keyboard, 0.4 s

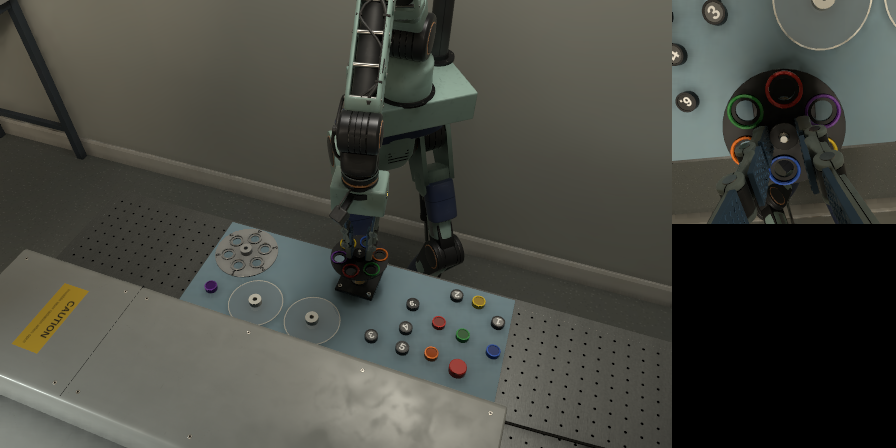R 25 834 714, 0 100 0, -98 0 20, 24. Camera 941, -2 73 68, 100 2 0

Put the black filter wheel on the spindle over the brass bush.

> f36 q4 x10
